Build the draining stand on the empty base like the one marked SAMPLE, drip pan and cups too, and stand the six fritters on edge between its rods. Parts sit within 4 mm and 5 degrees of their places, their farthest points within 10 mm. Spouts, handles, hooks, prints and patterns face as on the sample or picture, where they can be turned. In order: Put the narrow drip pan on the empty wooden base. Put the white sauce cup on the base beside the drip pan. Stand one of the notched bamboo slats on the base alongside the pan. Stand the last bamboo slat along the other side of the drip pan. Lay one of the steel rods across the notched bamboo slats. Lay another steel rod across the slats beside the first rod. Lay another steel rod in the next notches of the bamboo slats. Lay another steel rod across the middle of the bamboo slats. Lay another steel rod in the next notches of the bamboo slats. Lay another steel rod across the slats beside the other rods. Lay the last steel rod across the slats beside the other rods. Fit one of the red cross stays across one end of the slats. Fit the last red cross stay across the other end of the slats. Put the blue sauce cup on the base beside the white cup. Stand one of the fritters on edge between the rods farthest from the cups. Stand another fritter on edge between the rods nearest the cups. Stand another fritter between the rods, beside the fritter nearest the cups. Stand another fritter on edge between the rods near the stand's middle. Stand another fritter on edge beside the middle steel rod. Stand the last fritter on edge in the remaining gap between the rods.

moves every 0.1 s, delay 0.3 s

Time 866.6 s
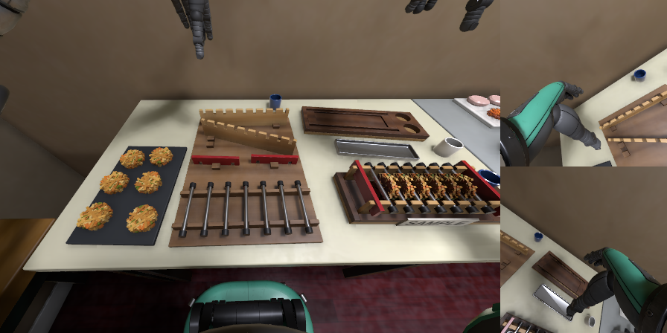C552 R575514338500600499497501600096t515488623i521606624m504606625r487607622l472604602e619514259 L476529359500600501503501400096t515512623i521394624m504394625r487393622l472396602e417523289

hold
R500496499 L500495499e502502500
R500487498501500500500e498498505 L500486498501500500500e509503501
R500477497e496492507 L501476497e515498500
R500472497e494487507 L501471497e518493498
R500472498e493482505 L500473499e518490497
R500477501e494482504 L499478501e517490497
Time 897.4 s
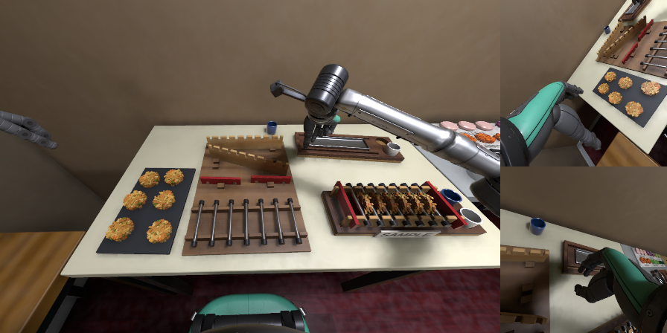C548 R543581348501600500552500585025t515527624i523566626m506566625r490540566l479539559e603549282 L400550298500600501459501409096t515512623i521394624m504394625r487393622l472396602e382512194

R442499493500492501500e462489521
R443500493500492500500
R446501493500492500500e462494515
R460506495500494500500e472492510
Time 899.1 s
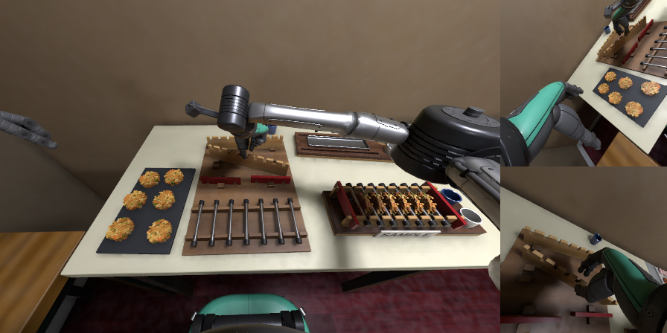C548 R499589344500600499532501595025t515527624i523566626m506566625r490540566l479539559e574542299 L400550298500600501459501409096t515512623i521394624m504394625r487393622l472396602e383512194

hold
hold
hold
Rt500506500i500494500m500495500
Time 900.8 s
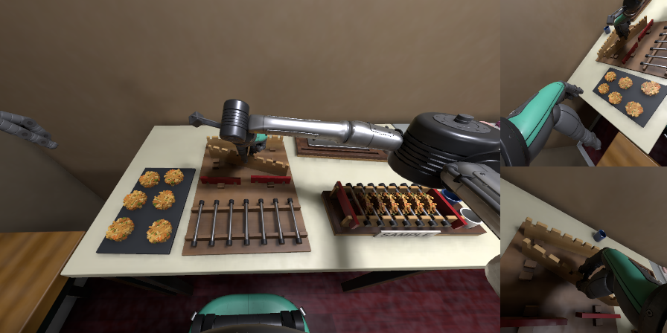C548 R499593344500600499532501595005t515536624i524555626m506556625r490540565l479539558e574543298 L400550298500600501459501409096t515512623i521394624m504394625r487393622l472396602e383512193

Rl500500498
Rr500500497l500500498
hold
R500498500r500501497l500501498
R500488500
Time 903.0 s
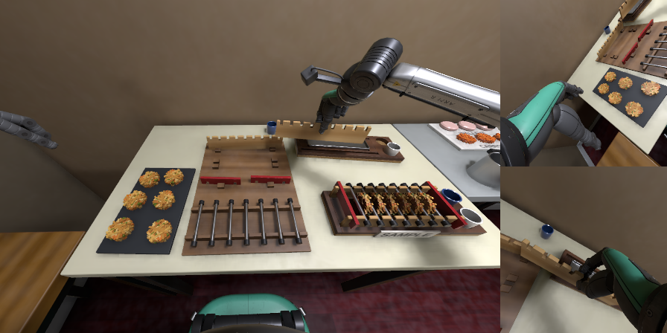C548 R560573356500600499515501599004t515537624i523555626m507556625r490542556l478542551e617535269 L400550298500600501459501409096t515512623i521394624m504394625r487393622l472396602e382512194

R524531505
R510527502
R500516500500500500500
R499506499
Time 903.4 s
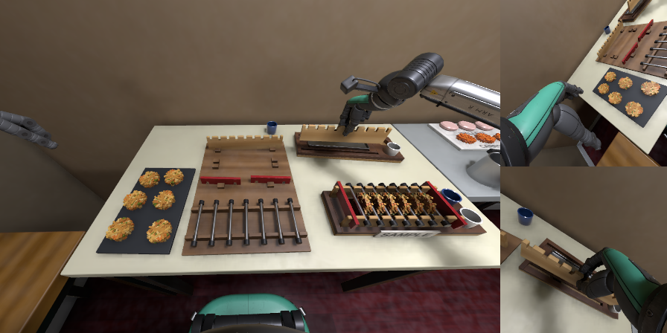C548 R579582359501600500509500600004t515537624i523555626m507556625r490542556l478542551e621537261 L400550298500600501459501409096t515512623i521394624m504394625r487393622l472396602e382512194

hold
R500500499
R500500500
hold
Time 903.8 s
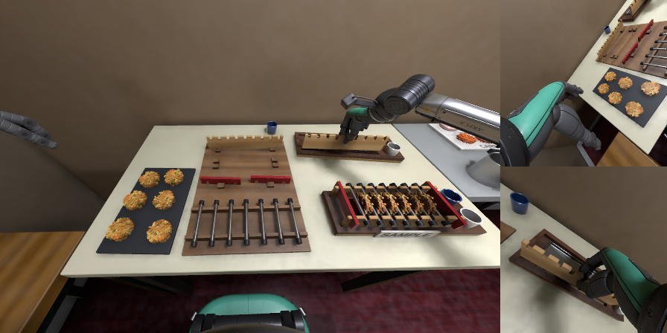C548 R580587359501600500509500600004t515537624i523555626m507556625r490542556l478542551e621538261 L400550298500600501459501409096t515512623i521394624m504394625r487393622l472396602e383512193

hold
R500502499501500501500
R500504498502501502500
R501505498502501502500
R501503499
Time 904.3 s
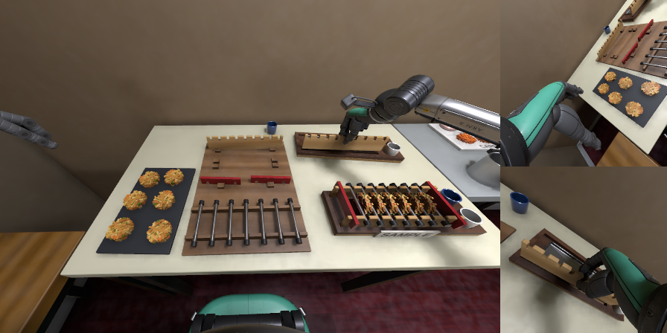C548 R580588359501600500509500600004t515537624i523555626m507556625r490542556l478542551e621538261 L400550298500600501459501409096t515512623i521394624m504394625r487393622l472396602e382512193

R501503499
R500503500
R500503500
R500503500
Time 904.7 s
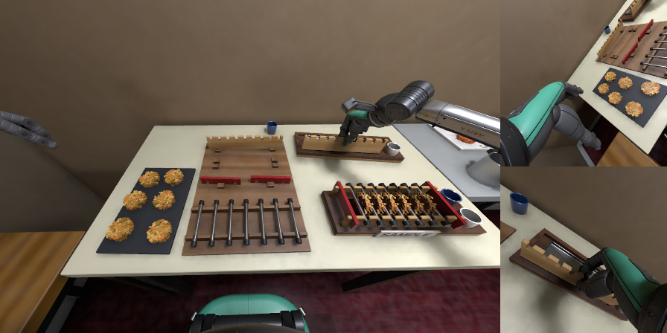C548 R580589359499600502510498599004t515537624i523555626m507556625r490542556l478542551e622538260 L400550298500600501459501409096t515512623i521394624m504394625r487393622l472396602e382512194

hold
R500502500
hold
hold
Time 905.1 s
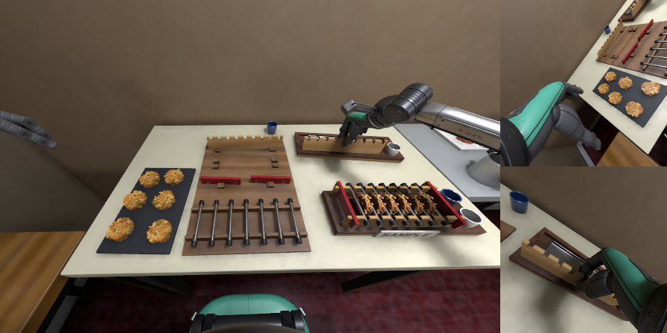C548 R580590359499600502510498599004t515537624i523555626m507556625r490542556l478542551e622539260 L400550298500600501459501409096t515512623i521394624m504394625r487393622l472396602e383512194

hold
R500502500t503518494i498490496m499492496r500500501l501499501
R500504500t504530486i497483492m498486492
R500506500t506538480i496479490m498482490
R500506500r500501499
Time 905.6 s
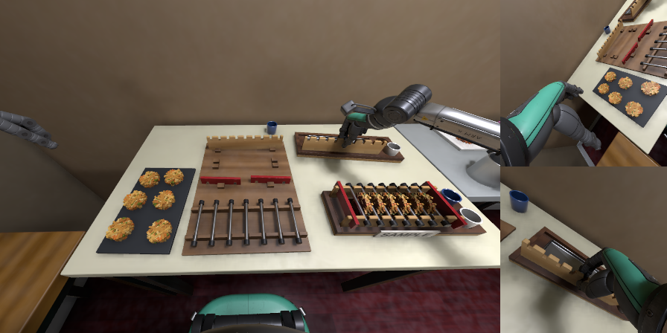C548 R580591359499600502510498599004t515537624i523555626m507556625r490542556l478542551e622539260 L400550298500600501459501409096t515512623i521394624m504394625r487393622l472396602e382512194

R499507500t506538479i494481491m501484491l500500499
R499507500i496480490m498483490
R499509500t506537480
R499509500
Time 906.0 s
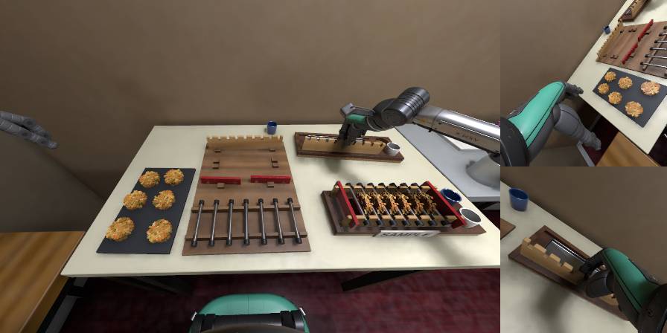C548 R581592359499600502510498599002t515538624i523554626m507555624r490542557l479541552e622539260 L400550298500600501459501409096t515512623i521394624m504394625r487393622l472396602e382512194

R499510500
R500511499
R500512499
hold
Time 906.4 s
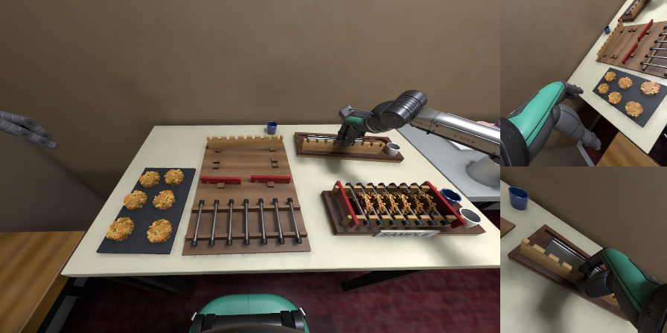C547 R581593359499600503511497599002t515538624i525554626m508555624r490543556l478541551e622540260 L400550298500600501459501409096t515512623i521394624m504394625r487393622l472396602e383512194

R500512500
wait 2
R500508500
R500505501t503529486i496485493m497487493
R500503501t501510496i498495498m499495498
R500502501t500499500i500501500m501500500
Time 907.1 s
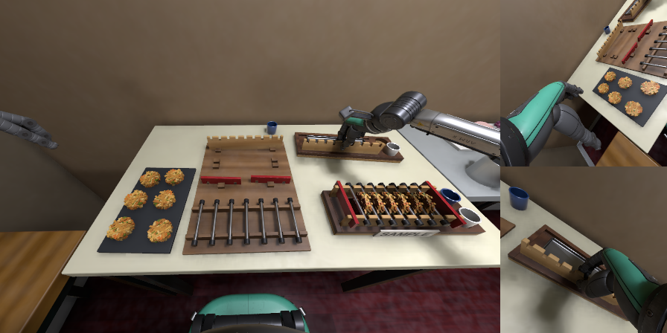C547 R581594360499600503510497599002t515538624i525554625m508555624r490543556l478541551e622540260 L400550298500600501459501409096t515512623i521394624m504394625r487393622l472396602e383512194

Rt500499500m502501500
R500501500t500499500i500502500m501502500
Rt500499500i500502500m500503500
R500499499t500496500i500507500m500506500r500499501l500499501
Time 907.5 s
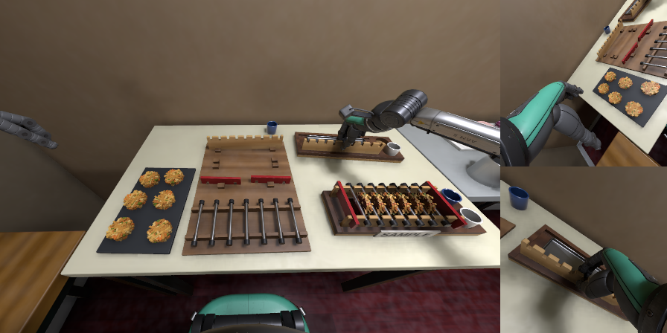C548 R581593359499600502510498599004t515536624i524555626m507555624r490543556l478541551e622540260 L400550298500600501459501409096t515512623i521394624m504394625r487393622l472396602e383512194

Rt500492500i500509500m499508501r500498504l501498503
Rt500494500i499507500r500499504l501498505
Ri499504500r500499507
Rm499501500
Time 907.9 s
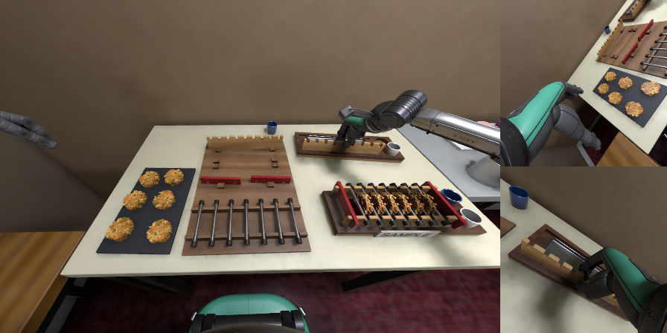C548 R581594359499600502510498599010t515534624i525558626m508559624r490543556l478541551e622540260 L400550298500600501459501409096t515512623i521394624m504394625r487393622l472396602e383512193

Rr500499505l500500502
R500494500r500500502
R500484500r500500502l500500502
R497473500l500500502
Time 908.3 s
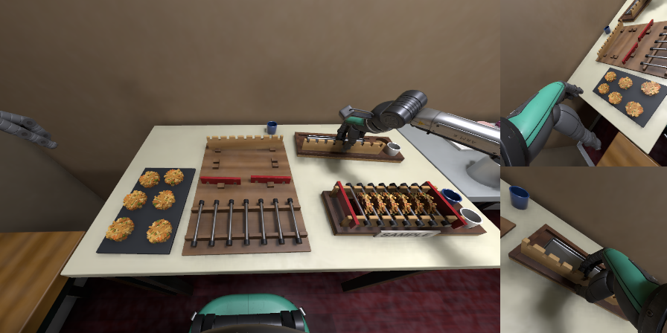C548 R581594359499600502510498599023t515528624i524565626m507565625r490541563l479539556e622540260 L400550298500600501459501409096t515512623i521394624m504394625r487393622l472396602e382512193

R491467500
R478470502500499500500i500501500m500502500
R461482503499498500500
R449493504499498500500m500501500e483497529
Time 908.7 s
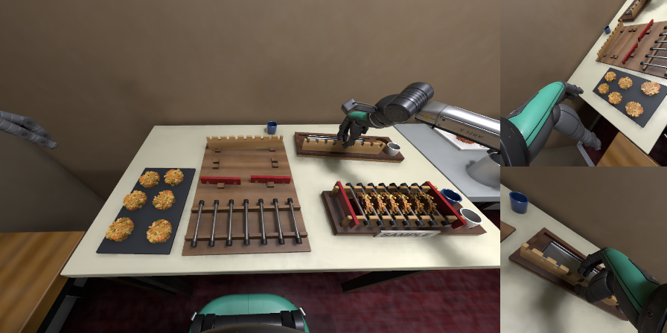C548 R580588359499600502510498599023t515528624i524565626m507565625r490540566l479539558e622538260 L400550298500600501459501409096t515512623i521394624m504394625r487393622l472396602e382512193

R444498505499498500500e480499531
R444499505500497500500
R444500504500497500500
R444500504500497500500
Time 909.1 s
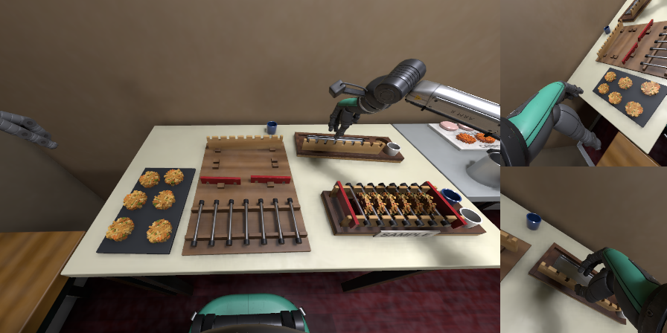C548 R567580360499600501508499600024t515528624i524566626m507567625r490540566l478539559e618537267 L400550298500600501459501409096t515512623i521394624m504394625r487393622l472396602e382512194

R444500504499498499500
R444500504499498499500
R444499504500497500500
R444500504500497500500
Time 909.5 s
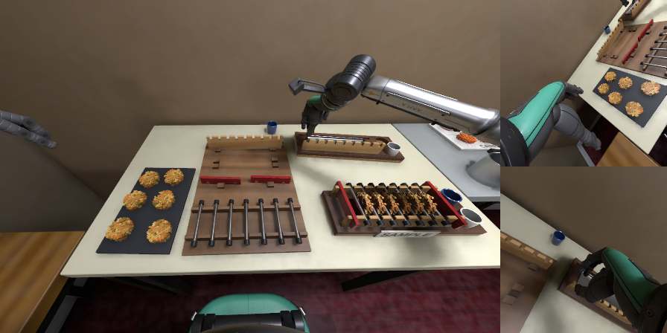C548 R545580362499600501505499600024t515528624i524566626m507566625r490540566l478539559e608538279 L400550298500600501459501409096t515512623i521394624m504394625r487393622l472396602e382512194

R445500504500497500500
R445501504500497500500
R446501504500498500500
R455504503500498500500
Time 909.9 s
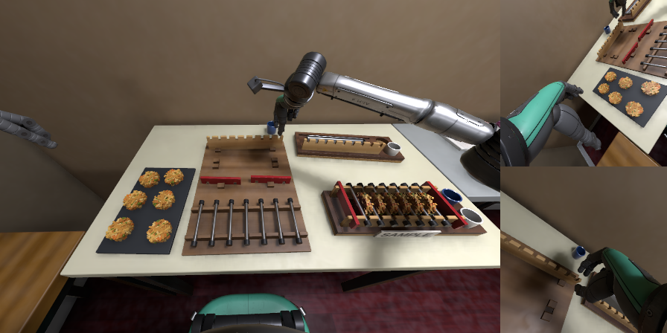C548 R522580364500600500501500600024t515528624i524566626m507566625r490540566l478539559e593538291 L400550298500600501459501409096t515512623i521394624m504394625r487393622l472396602e383512193

R469508502
R485509501
R495505501
hold
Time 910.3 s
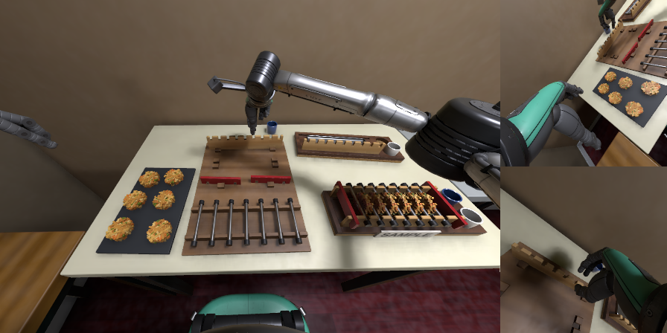C548 R500581365500600499498501600024t515528624i524566626m507566625r490540566l478539559e575538299 L400550298500600501459501409096t515512623i521394624m504394625r487393622l472396602e383512193

hold
hold
R499507500
R499513500
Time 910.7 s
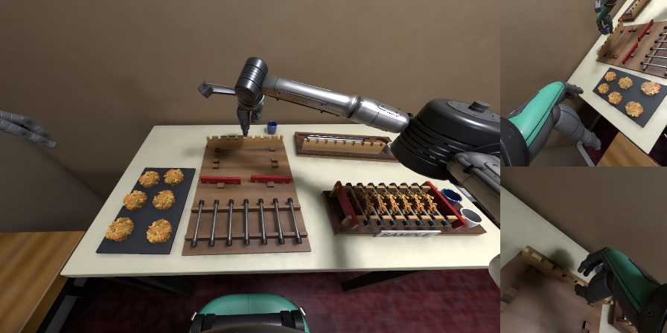C548 R497583366500600499497501600024t515528624i524566626m507566625r490540566l478539559e573539299 L400550298500600501459501409096t515512623i521394624m504394625r487393622l472396602e382512193

R499518500
R500518500
R500517500
R500515500
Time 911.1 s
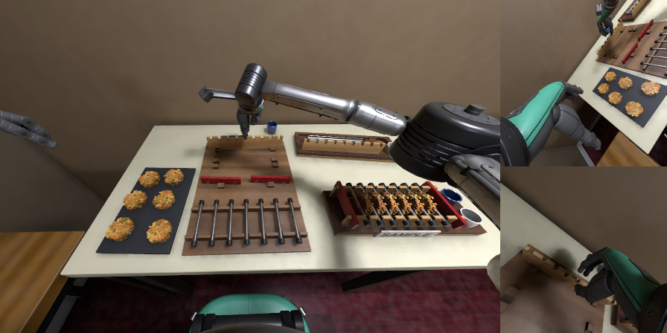C548 R497586366500600499497501600024t515528624i524566626m507566625r490540566l478539559e573540299 L400550298500600501459501409096t515512623i521394624m504394625r487393622l472396602e383512193

R500509500
hold
hold
hold
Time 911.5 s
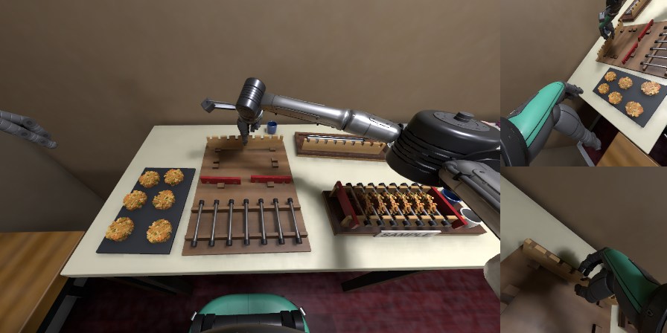C548 R497593366500600499497501600024t515528624i524566626m507566625r490540566l478539559e573543299 L400550298500600501459501409096t515512623i521394624m504394625r487393622l472396602e383512193

hold
hold
R501499500
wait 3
Rt500505500i500494500m500495500
hold
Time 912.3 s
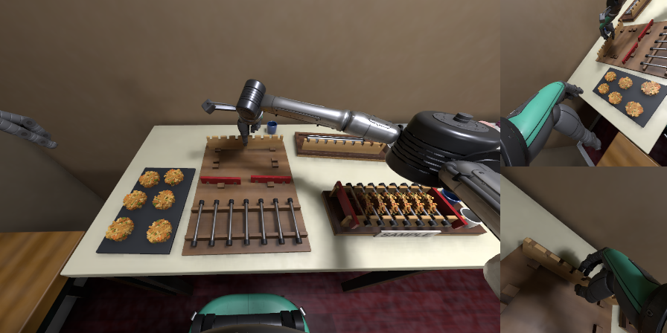C548 R497593366500600500497500600024t515528624i524566626m507566625r490540566l478539559e573543299 L400550298500600501459501409096t515512623i521394624m504394625r487393622l472396602e383512193

Rt500505500i500494500m500495500
Rt500504500i500494500m500495500
Rt500504500i500494500m500495500
Rt500504500i500494500m500495500
Rt500504500i500493500m500495500
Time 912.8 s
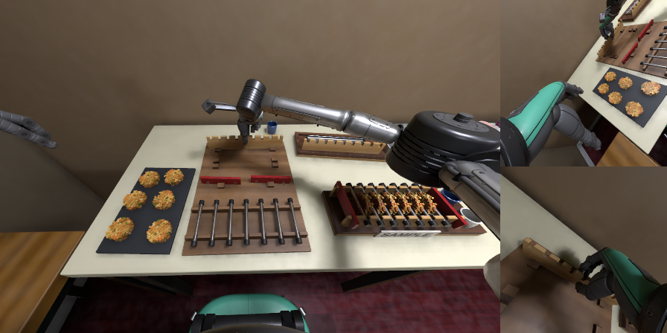C548 R497593366500600500497500600012t515533624i524559626m507560625r490540566l478539559e573543299 L400550298500600501459501409096t515512623i521394624m504394625r487393622l472396602e383512193

Rt500499500i500499499m500495500
Rt500502499i499496498m500499499
Rt500508498i499495498m499499499r500500499
Rt501513496i499495498m499498498r500500497l501500497
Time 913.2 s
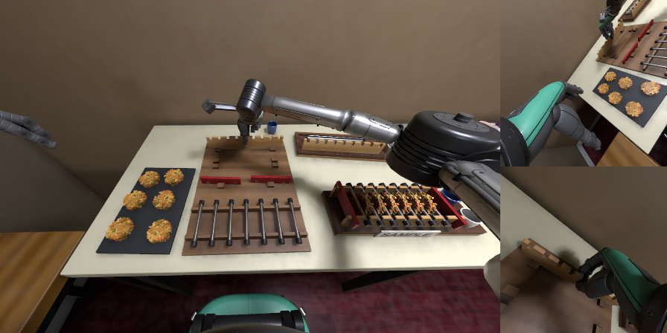C548 R497593366500600500497500600006t515535625i525555627m507556626r490540566l478539559e573543299 L400550298500600501459501409096t515512623i521394624m504394625r487393622l472396602e383512193

hold
Rt501510497i498494498r500500497
Rm500496498r500500497l501501498
Rl501501498
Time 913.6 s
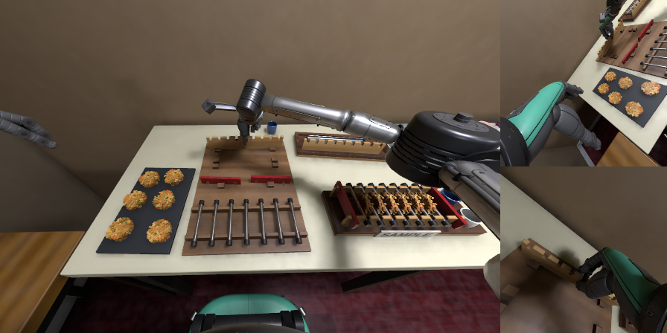C548 R497593366500600500497500600004t515536624i525554626m506555625r490540564l479539557e573543299 L400550298500600501459501409096t515512623i521394624m504394625r487393622l472396602e383512193

Rr500500497l500500498
Rr500500497l500500498
R500498500
R500489500r499501497l500501498
R501477500
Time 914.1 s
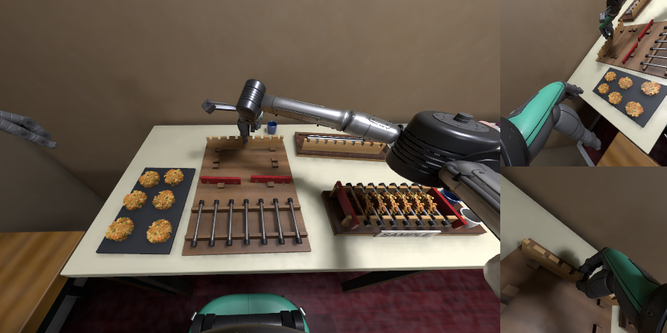C548 R497593366500600500497500600004t515536624i524555626m506555625r491540561l479540554e573543299 L400550298500600501459501409096t515512623i521394624m504394625r487393622l472396602e383512193

R508467501
R517464502
R532466505500501500500r500501499l500501499
R544473507500502499500
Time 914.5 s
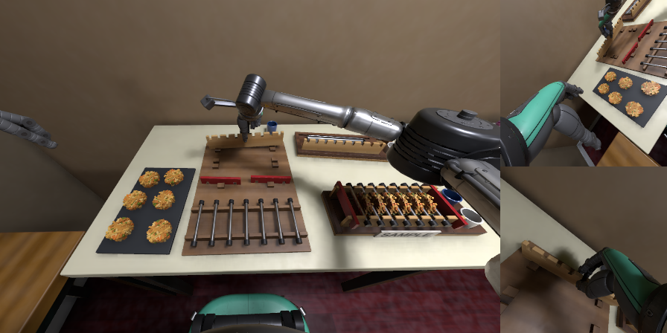C548 R497589366500600500497500600004t515536624i524554626m506555625r490541558l479541552e573541299 L400550298500600501459501409096t515512623i521394624m504394625r487393622l472396602e383512193

R553479508500502500500
R555483508500502500500
R556490509500502500500r500502499
R555495509499502500500
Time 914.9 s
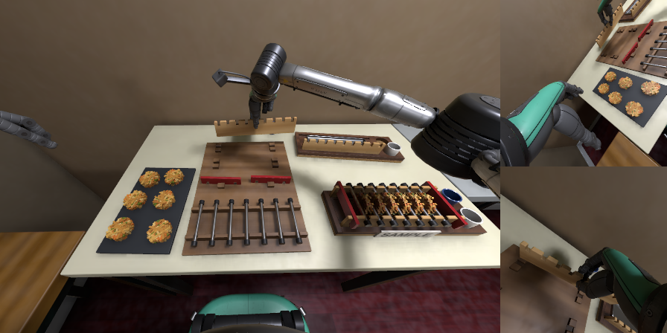C548 R508576368500600500499500600004t515536624i524554626m506555625r490542557l478541551e581536297 L400550298500600501459501409096t515512623i521394624m504394625r487393622l472396602e383512194

R556499509499502500500
R557499509500503500500
R557500509
R557499509500502500500
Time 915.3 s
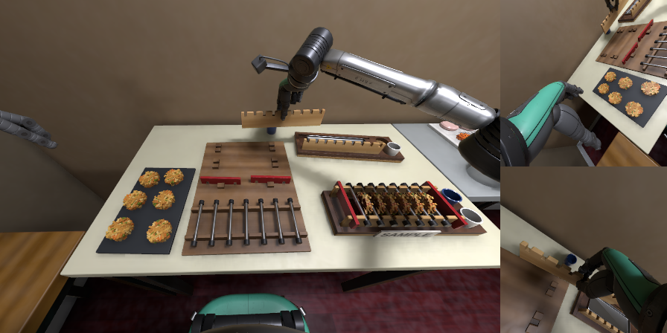C548 R533572372500600499502501600004t515536624i524554626m506555625r490543556l478542551e597534289 L400550298500600501459501409096t515512623i521394624m504394625r487393622l472396602e383512193

R557499509500502500500
R557499510500503500500
R557501509501503499500
R554505509
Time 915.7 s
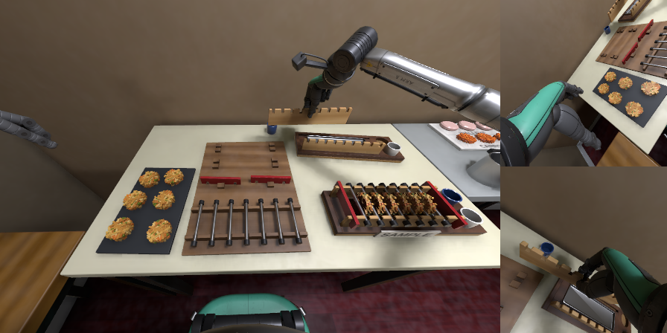C548 R553572375500600500504500600004t515536624i524554626m506555625r490543556l478542551e604535283 L400550298500600501459501409096t515512623i521394624m504394625r487393622l472396602e382512193

R541520507500502500500
R526535504
R512538502
R504529501
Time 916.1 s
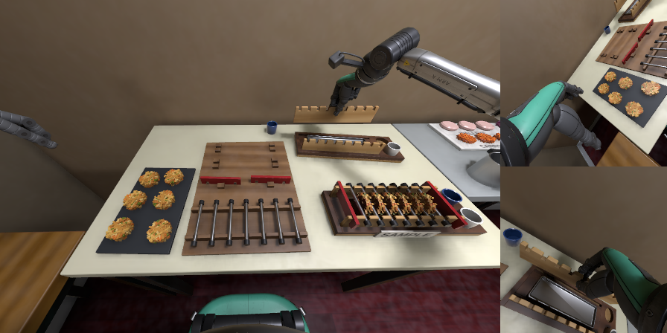C548 R578573379500600500508500600004t515536624i524554626m506555625r490543556l478542551e611536277 L400550298500600501459501409096t515512623i521394624m504394625r487393622l472396602e382512193

R499515500
R499506499
hold
hold
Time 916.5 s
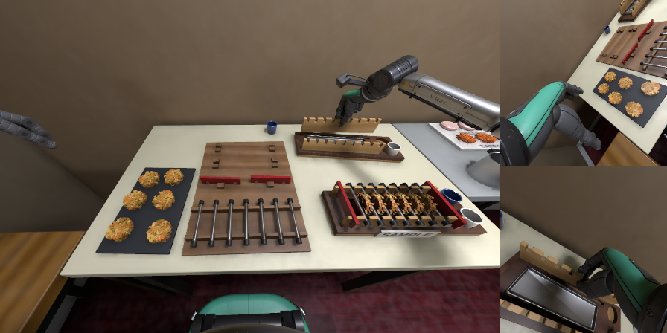C548 R583585380500600500509500600004t515536624i524554626m506555625r490543556l478542551e611539276 L400550298500600501459501409096t515512623i521394624m504394625r487393622l472396602e382512193

R500501500501501500500
R499502500501502501500
R499502499501503502500
R500501499
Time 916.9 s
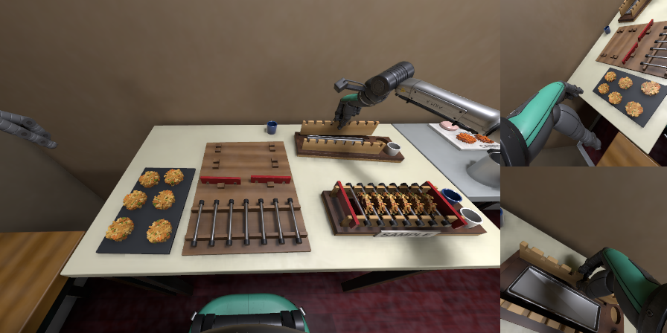C548 R583587380500600500509500600004t515536624i524554626m506555625r490543556l478542551e611540276 L400550298500600501459501409096t515512623i521394624m504394625r487393622l472396602e383512193

R500501499500502501500
hold
R500500500
hold
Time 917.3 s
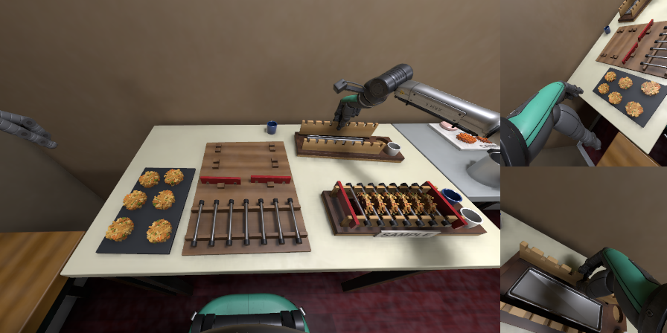C548 R582588380498600501512499599004t515536624i524554626m506555625r490543556l478542551e612540275 L400550298500600501459501409096t515512623i521394624m504394625r487393622l472396602e383512193

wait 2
R500501500
R500503500
R500504500
R500503500
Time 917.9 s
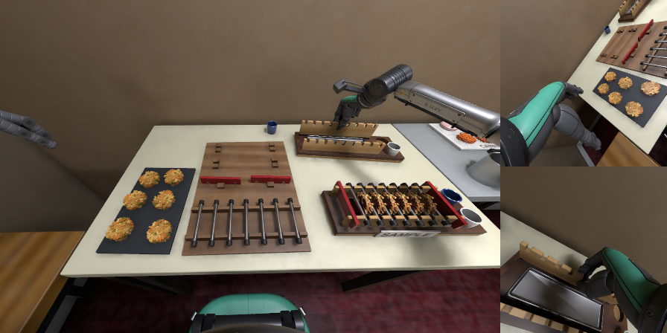C548 R582588380498600501513499599004t515536624i524554626m506555625r490543556l478542551e611540275 L400550298500600501459501409096t515512623i521394624m504394625r487393622l472396602e382512193

R500503500
R500504499
hold
hold
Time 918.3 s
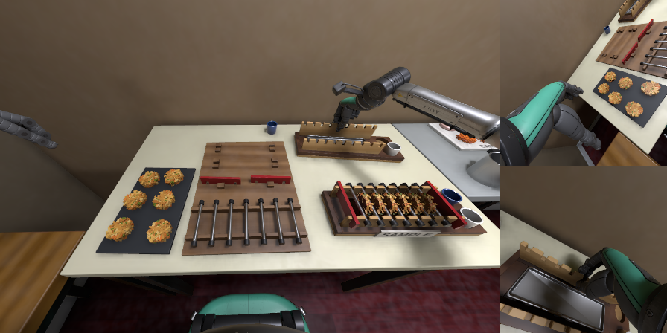C548 R582589380498600501513499599004t515536624i524554626m506555625r490543556l478542551e611541275 L400550298500600501459501409096t515512623i521394624m504394625r487393622l472396602e382512193

hold
R500502500t502519493i497489496m500493497r500499501l500500501
R500504500t504531485i496483492m499487493r500499502
R500506500t506539479i495479489m498483490r500499501
R499507500m498483490
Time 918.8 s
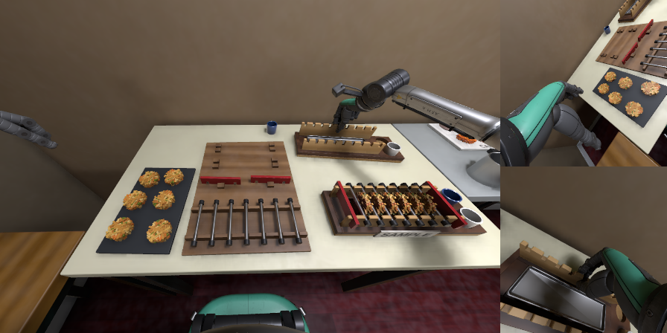C548 R582590380498600501513499599004t515536624i524554626m506555625r490543556l478542551e611541275 L400550298500600501459501409096t515512623i521394624m504394625r487393622l472396602e383512194

R498508500r500501499
R499508500500499500500i494479490l500500499
R499509500
R499510500
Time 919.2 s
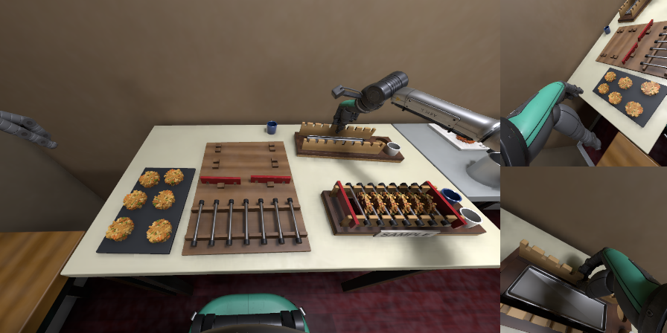C548 R582592380498600501513499599002t514537624i524553626m508554624r490542557l478542552e611542275 L400550298500600501459501409096t515512623i521394624m504394625r487393622l472396602e382512194

R499512500
R499512500
R500511500
hold
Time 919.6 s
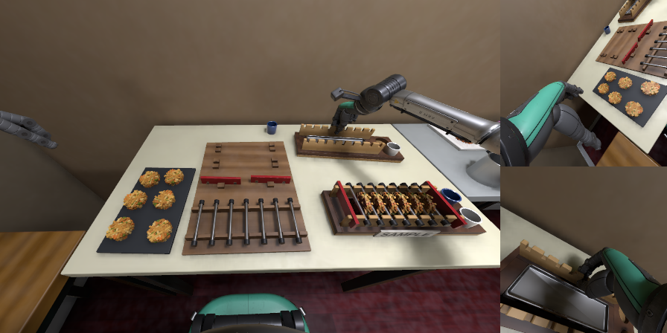C548 R582593380498600502513498599002t515538624i525553626m507554625r490543556l478542551e611542276 L400550298500600501459501409096t515512623i521394624m504394625r487393622l472396602e383512194

hold
R500507499
R500504499t505530486i495484493m498487494
R500503500t501511497i498494498m499495498
R500502500t500499500i499500500m501500500
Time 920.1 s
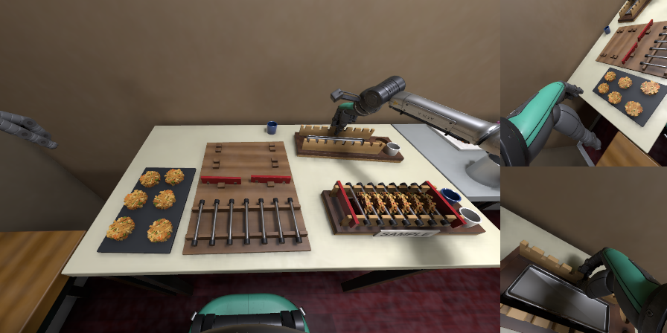C547 R583593380498600502513498599002t515538624i525553626m507554624r490543556l478542551e611543276 L400550298500600501459501409096t515512623i521394624m504394625r487393622l472396602e383512194

Rt500499500i499501500m501501500
R500501499t500499499i500502499m501502499
Rt500499499i500502499m500502499
R500499498t500495500i500507500m500506500r500499501l500499501
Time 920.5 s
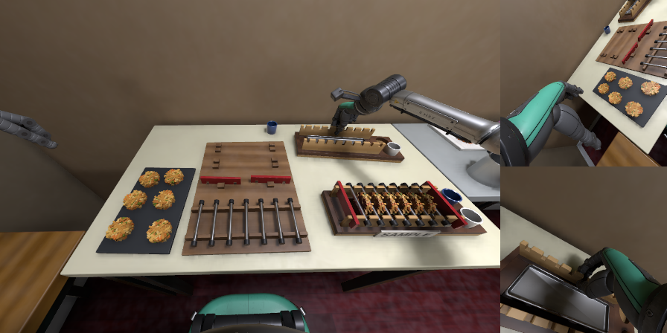C548 R582593380498600501512499599005t515535624i525554626m507555625r490543556l478542551e611542275 L400550298500600501459501409096t515512623i521394624m504394625r487393622l472396602e383512194

Rt500491500i500512499m499509500r500499502
Rt500494501i499509500m499507501r500497504l501498505
Ri498504500r500498507l501499504
hold
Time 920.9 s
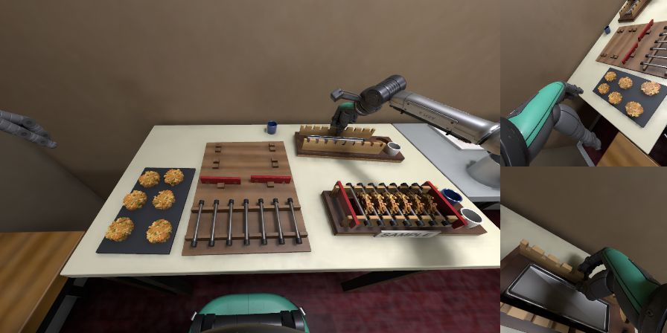C548 R582593379498600501512499599010t515534624i526558625m507558624r490543557l478541551e612542275 L400550298500600501459501409096t515512623i521394624m504394625r487393622l472396602e382512193

Rt500501500r500500504l501500504
R500493500r500500502l501499504
R500482500r500500502
R495471498500499500500
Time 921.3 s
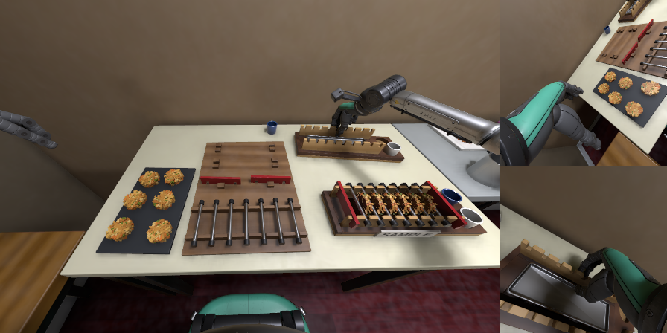C548 R582593379498600501512499599024t515527625i524566626m506565625r490540563l478540555e612542275 L400550298500600501459501409096t515512623i521394624m504394625r487393622l472396602e383512193

R488466496500497500500
R474471493500494500500
R459483489500490500500
R447495485500487499500
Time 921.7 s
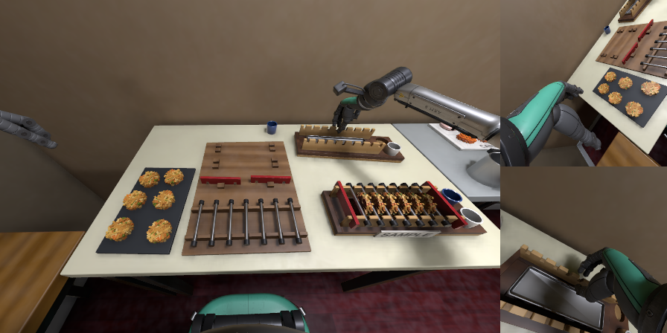C548 R582587379498600501512499599023t515528624i524566626m506565625r490540566l479539559e612540275 L400550298500600501459501409096t515512623i521394624m504394625r487393622l472396602e382512193

R443500485500486499500
R449501486499487500500
R461500489499490500500
R476500493500494500500
